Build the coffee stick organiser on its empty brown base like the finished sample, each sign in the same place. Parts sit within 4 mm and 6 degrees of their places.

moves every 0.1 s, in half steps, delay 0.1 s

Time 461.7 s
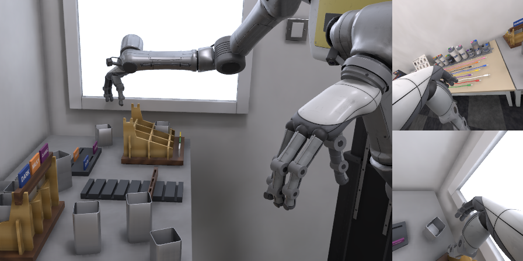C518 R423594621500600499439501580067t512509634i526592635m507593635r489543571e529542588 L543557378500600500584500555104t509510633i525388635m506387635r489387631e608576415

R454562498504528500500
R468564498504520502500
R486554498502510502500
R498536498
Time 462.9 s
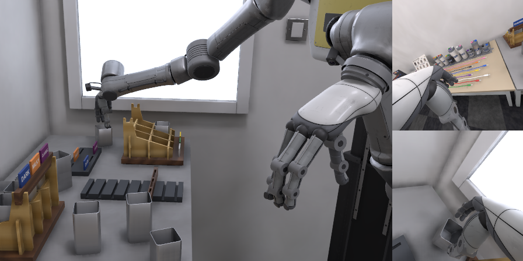C518 R413616621500600500456500590067t512509634i526592635m507593635r489543571e507544570 L543557378500600500584500555104t509510633i525388635m506387635r489387631e608576415

R502520498t501506500i500495500m500495500
R504508498i500495500
R504500498t501505500i500495500m500495500
Rt501504500i500495500m500495500
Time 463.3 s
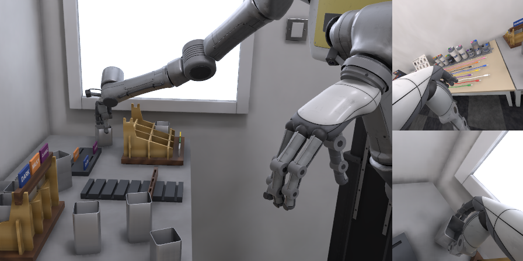C518 R413620621500600500456500590058t513514634i526588635m507588635r489543571e504544567 L543557378500600500584500555104t509510633i525388635m506387635r489387631e608576415

Rt501504500i500495500m500495500
Rt500503500i500499500m500499500
Rt501512499i499496500m500496499r500501498
Rt501520497i499492499m499492498r500500497
Rt501522497i499490499m499490498r500500497
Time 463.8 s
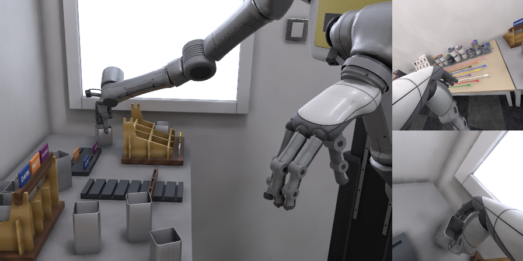C518 R413620621500600500456500590053t513516634i525585636m507586635r489544570e504544567 L543557378500600500584500555104t509510633i525388635m506387635r489387631e608576415

Rt501522496i499488498m500488497r500500497
Rt501522496r500500497
Rt501522496i499488498r500500497
R504486498t501522496r500501497
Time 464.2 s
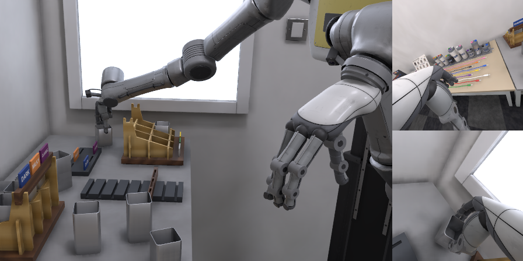C518 R413620621500600500456500590052t513517634i525585635m507585635r489544566e504544567 L543557378500600500584500555104t509510633i525388635m506387635r489387631e608576415

R504470498t501522496r500501497
R504450500t501522496r500501497
R506430500t501522496r500501497
R514412492500494500500t501522496
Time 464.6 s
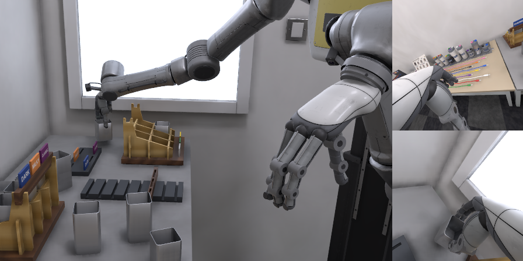C518 R413613621500600500456500590052t513517634i526585635m507585635r489545562e507545570 L543557378500600500584500555104t509510633i525388635m506387635r489387631e608576415

R526402484500486500500t501522496r500501499e558496556
R544410474500476500500t501522496r500501499
R560426464500468498500t501522496
R568446460498464498500t501522496
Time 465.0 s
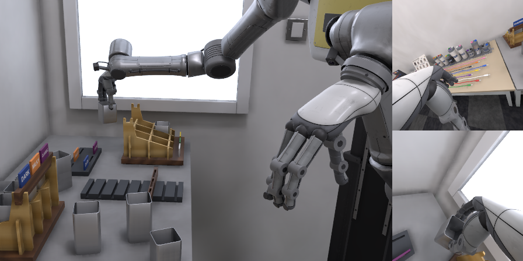C518 R420594616499600501445499583052t513517634i526585635m507585635r489546560e521545581 L543557378500600500584500555104t509510633i525388635m506387635r489387631e608576415

R570462458498462500500t501522496m499489498
R570476458498460500500t501522496
R568482458498462498500t501522496e584486536
R568486458498462498500t501522496e580482534
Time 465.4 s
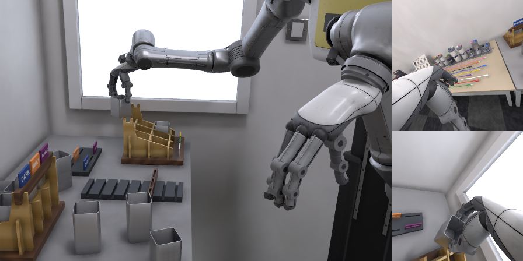C518 R435587607499600501423499564052t513517634i525585635m507585635r489546560e541545591 L543557378500600500584500555104t509510633i525388635m506387635r489387631e608576415

R570492458498462498500t501522496e580482528
R570494458498462500500t501522496e578478526
R570494458500462500500t501522496
R566496458506464496500t501522496
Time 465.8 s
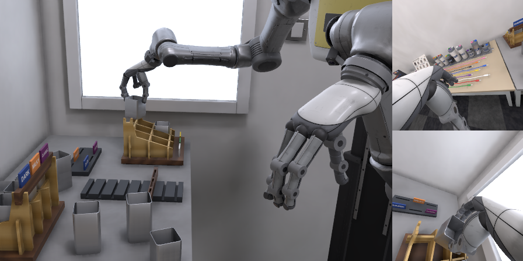C518 R450585598499600501408499540052t513517634i525585635m507585635r489546560e559541598 L543557378500600500584500555104t509510633i525388635m506387635r489387631e607576415

R562496460512466494500t501522496
R560502460514466494500t501522496
R560510460516468496500t501522496
R556522462516470498500t500522496
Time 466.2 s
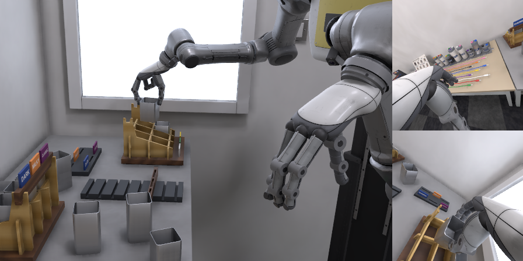C518 R463585590501599511401500515052t513517634i525585635m507585635r489546560e572535601 L543557378500600500584500555104t509510633i525388635m506387635r489387631e607576415

R550536468514472498500t500522496
R534544478508482498500t500522496
R518542488504492500500t500522496
R508526496t500522496
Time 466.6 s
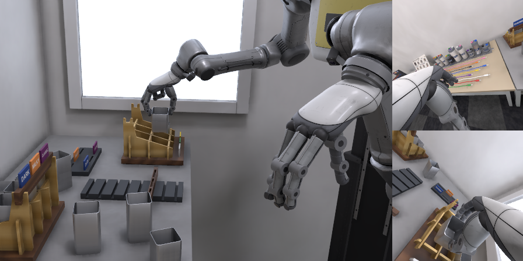C518 R472593585500598521400500498052t513517634i525585635m507585635r489546560e581535600 L543557378500600500584500555104t509510633i525388635m506387635r489387631e607576415

Rt500522496
Rt500522496
Rt500522496
Rt500522496
Rt500522496
R502500498t500522496
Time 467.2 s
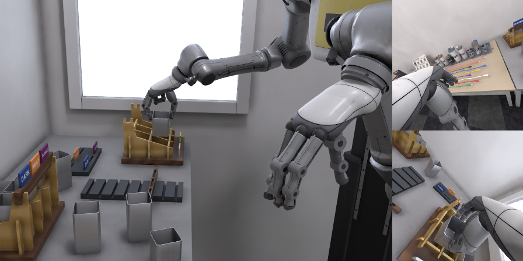C518 R472596584499598521400500498052t513517634i525585635m507585635r489546560e582537599 L543557378500600500584500555104t509510633i525388635m506387635r489387631e607576415

R502504498502500498500t500522496
R502508498t500522496
R502512498502500500500t500522496
R502514498t500522496
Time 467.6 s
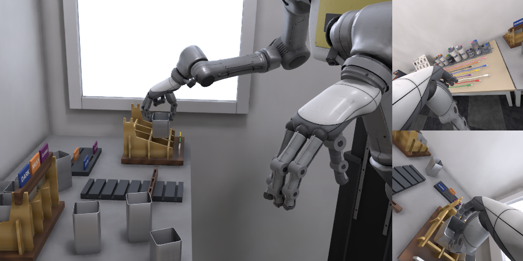C518 R472597584500598522400501498052t513517634i525585635m507585635r489546560e581538598 L543557378500600500584500555104t509510633i525388635m506387635r489387631e607576415

R500514498t500522496
R496510496t500522496
R494504492t499522496
R494502494498500500500t499522496
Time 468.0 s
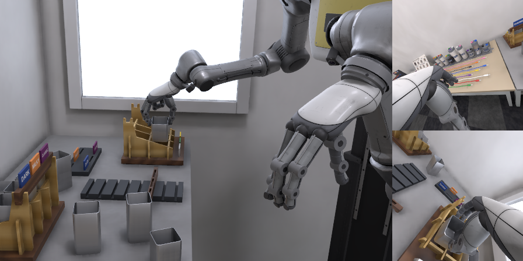C518 R471601584500598522400501498052t513517634i525585635m507585635r489546560e581540597 L543557378500600500584500555104t509510633i525388635m506387635r489387631e607576415

R496506502492500500500t499522496
R498510510486500500500t499522496
R500516516480500500500t499523496i500489499
R502520518478500500500t499523496
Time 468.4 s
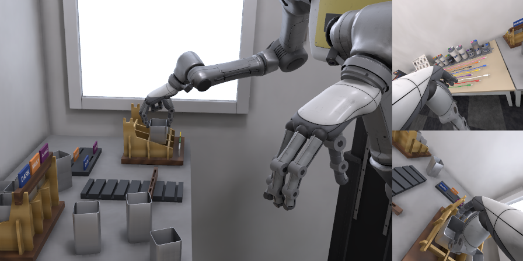C518 R470603584501599515400501498052t513517634i525585635m507585635r489546560e579540597 L543557378500600500584500555104t509510633i525388635m506387635r489387631e607576415

R504522518480500500500t499522496
R506524514486500500500t499522496
R506526506t499522496
R506526500t499523496
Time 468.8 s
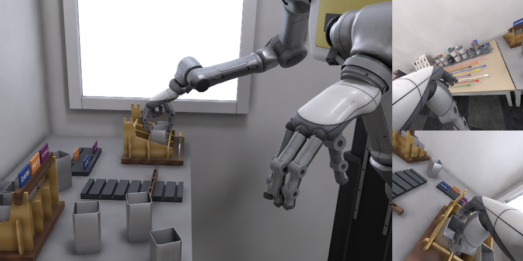C518 R470609587501600502400501498052t513517634i526584636m507585635r489546560e579536600 L543557378500600500584500555104t509510633i525388635m506387635r489387631e607576415

R504520498t499523496
R504512498t499522495
Rt499522495
Rt499522496
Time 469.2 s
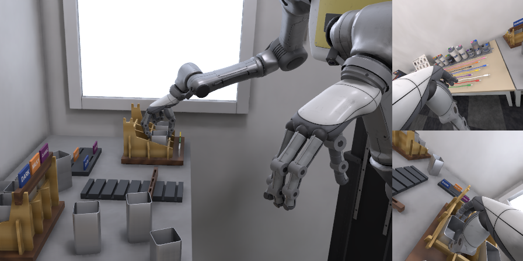C518 R471613587501600502400501498052t513517634i526585636m507585635r489546560e579539598 L543557378500600500584500555104t509510633i525388635m506387635r489387631e607576415

Rt499522496
Rt499522496
Rt499511499i499494500m500494499
Rt500501500i500500501m500499500
Rt500499500i500501500m500501500
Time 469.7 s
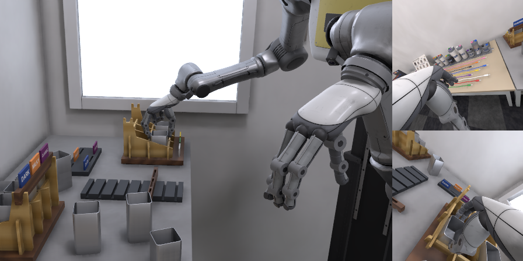C518 R471613587501600502400501498053t513516634i526585636m507585636r489546560e579539598 L543557378500600500584500555104t509510633i525388635m506387635r489387631e607576415

R502500500
Ri500501500m500501500
Rt500500499i500502500m500501500
Rt499496500i500506500m500505500r500500501
Rt499495500i500507500m500505500r500498505
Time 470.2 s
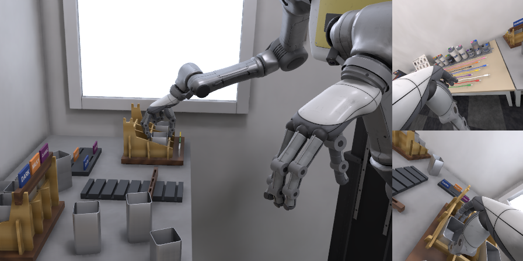C518 R471613587501600502400501498056t513514634i526586636m507587636r489546560e579539598 L543557378500600500584500555104t509510633i525388635m506387635r489387631e607576415

Ri499507499m500505499r500497507
Rt500499501i499501500r500497507
R502490500r500499506
R502474500t500501500i500498500m500499500
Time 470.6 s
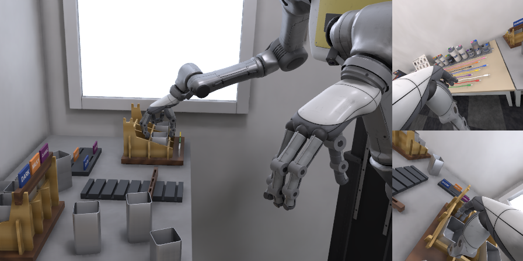C518 R471613587501600502400501498067t512510634i525593635m507592635r489543567e579539598 L543557378500600500584500555104t509510633i525388635m506387635r489387631e607576415

R502456496t500499500i501500500m500500501
R504438490i500501500r500500501
R506432468500498500500t500499500
R510440436498496500500
